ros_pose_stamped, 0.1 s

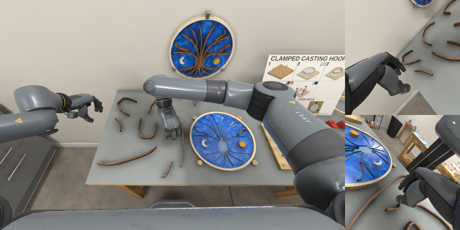R 429 -10 65, -5 -1 -100, -95 -30 5, 16, tips 17 31 124, 25 63 125, 6 63 125, -13 40 66. L 482 327 135, 0 0 -100, -97 26 0, 38, tips 17 -20 124, 26 -74 125, 6 -74 125, -13 -40 67. Base. Camera 124 -1 611, 59 -1 -81, -2 -100 0
right_pose: {position: {x: 0.4293, y: -0.0098, z: 0.0654}, orientation: {x: 0.807, y: -0.590, z: -0.018, w: 0.019}}
right_gripper: {position: 0.0157}
right_thumb: {thumb_x: 0.0168, thumb_y: 0.0306, thumb_z: 0.1239}
right_index: {index_x: 0.0249, index_y: 0.0628, index_z: 0.1247}
right_middle: {middle_x: 0.0056, middle_y: 0.0629, middle_z: 0.1248}
right_ring: {ring_x: -0.0131, ring_y: 0.0403, ring_z: 0.0664}
left_pose: {position: {x: 0.4824, y: 0.3271, z: 0.1352}, orientation: {x: -0.609, y: 0.793, z: 0.002, w: 0.002}}
left_gripper: {position: 0.0379}
left_thumb: {thumb_x: 0.0171, thumb_y: -0.0197, thumb_z: 0.1237}
left_index: {index_x: 0.0260, index_y: -0.0744, index_z: 0.1250}
left_middle: {middle_x: 0.0056, middle_y: -0.0738, middle_z: 0.1246}
left_ring: {ring_x: -0.0131, ring_y: -0.0401, ring_z: 0.0667}
base: {forward: 0.0000, left: 0.0000, turn_left: 0.000}

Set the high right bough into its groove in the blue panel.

right_pose: {position: {x: 0.4353, y: 0.0109, z: 0.0663}, orientation: {x: 0.874, y: -0.484, z: -0.015, w: 0.026}}
right_thumb: {thumb_x: 0.0168, thumb_y: 0.0307, thumb_z: 0.1239}
right_index: {index_x: 0.0250, index_y: 0.0625, index_z: 0.1247}
right_middle: {middle_x: 0.0056, middle_y: 0.0630, middle_z: 0.1243}
right_ring: {ring_x: -0.0132, ring_y: 0.0403, ring_z: 0.0665}
left_pose: {position: {x: 0.4822, y: 0.3271, z: 0.1355}, orientation: {x: -0.609, y: 0.793, z: 0.001, w: 0.002}}
left_thumb: {thumb_x: 0.0171, thumb_y: -0.0189, thumb_z: 0.1237}
left_index: {index_x: 0.0262, index_y: -0.0745, index_z: 0.1250}
left_middle: {middle_x: 0.0056, middle_y: -0.0737, middle_z: 0.1246}
left_ring: {ring_x: -0.0131, ring_y: -0.0401, ring_z: 0.0668}
